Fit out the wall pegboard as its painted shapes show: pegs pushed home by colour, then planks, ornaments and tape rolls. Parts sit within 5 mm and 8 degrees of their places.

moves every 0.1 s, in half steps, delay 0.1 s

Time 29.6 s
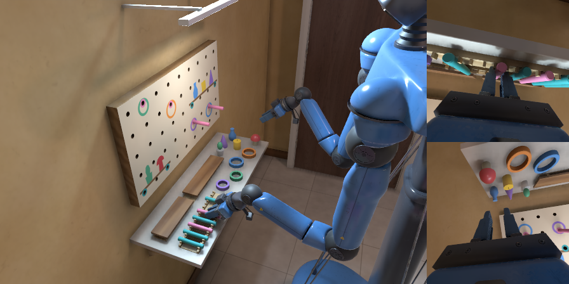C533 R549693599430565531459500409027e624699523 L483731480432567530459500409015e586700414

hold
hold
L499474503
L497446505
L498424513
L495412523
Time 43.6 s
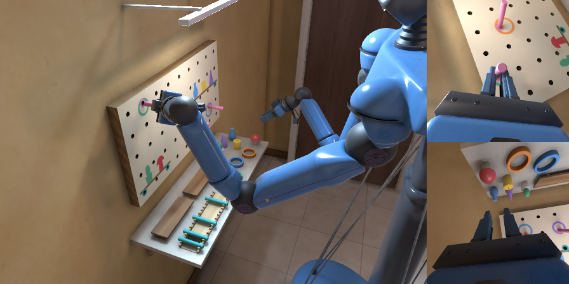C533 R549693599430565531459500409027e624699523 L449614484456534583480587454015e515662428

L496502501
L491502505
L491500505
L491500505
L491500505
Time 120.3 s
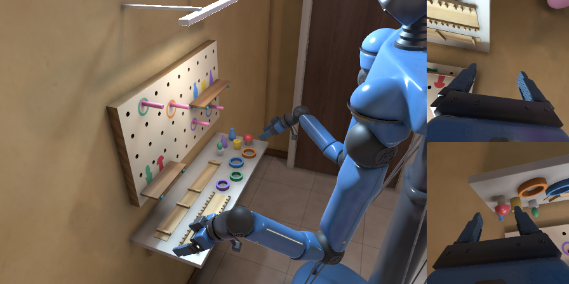C533 R550719603430565531459500409070e629700517 L467693417430564531459500409090e574699411

hold
hold
R489498504500492500500
R477498507500482500500
R468500512500474500500
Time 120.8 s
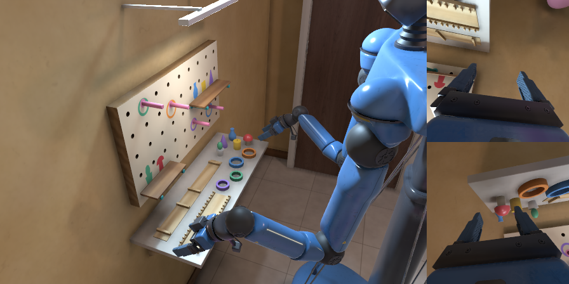C533 R549719604429565528463500407070e628700518 L467693416430564531459500409090e574699411

R462502512500470500500
R457510511500474500500
R455520510500482500500
R456528508
R460532506
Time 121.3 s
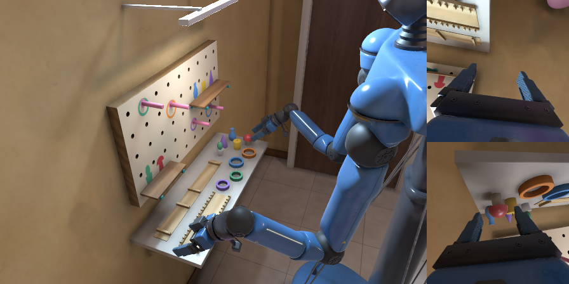C533 R537722607425565512484500401070e621698530 L467693417430564531459500409090e574699411

R466528505
R474522504
R486512502
hold
hold
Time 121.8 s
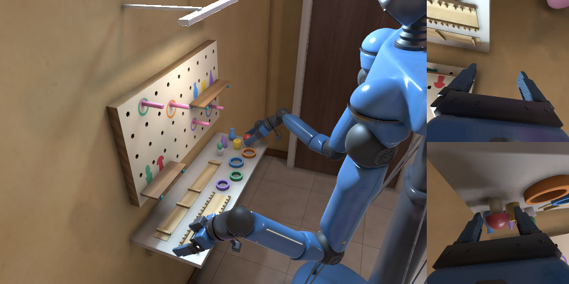C533 R530728608425565512484500401070e617696533 L467693417430564531459500409090e574699411

R502500499500500500475
R500500500
hold
hold
hold
hold
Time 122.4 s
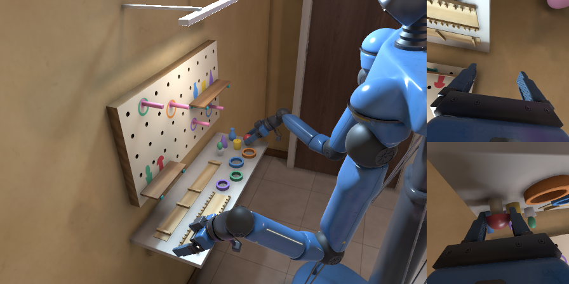C533 R530728608425565512484500401050e617696533 L467693417430564531459500409090e574699411

hold
R500498500500500500494
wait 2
R498474494
R495448483
R484438463
R473438441
R466444425
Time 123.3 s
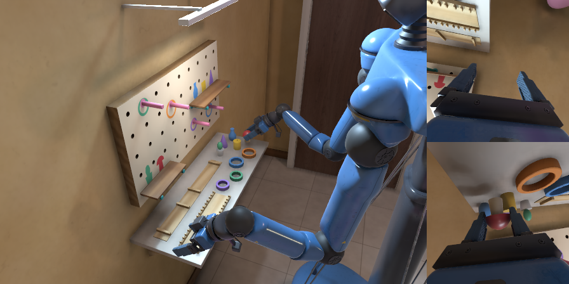C533 R528719604425565512484500401050e617697532 L467693417430564531459500409090e574699411

R461454416
R458460413
R457462411
R457464411
R455462411
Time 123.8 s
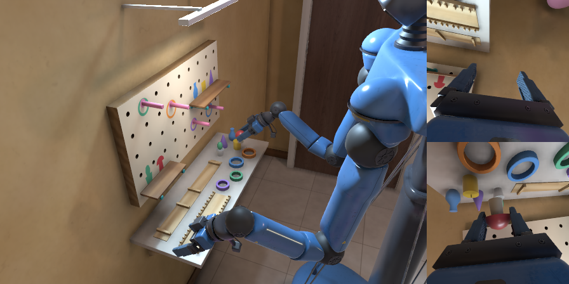C533 R518707581425565513484500401050e617698524 L467693417430564531459500409090e574699411

R453462412
R451464413
R450466415
R448466416
R446468414
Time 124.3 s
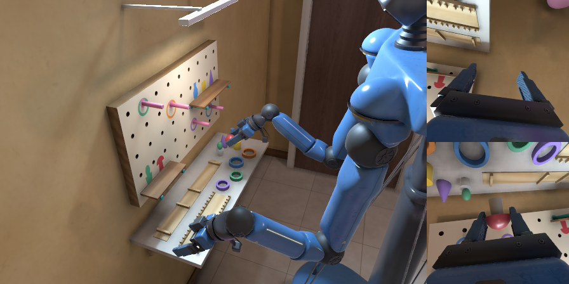C533 R505697557425565513484500401050e612698520 L467693417430564531459500409090e574699411

R446468414
R444468417
R442468418
R440470418
R440472418
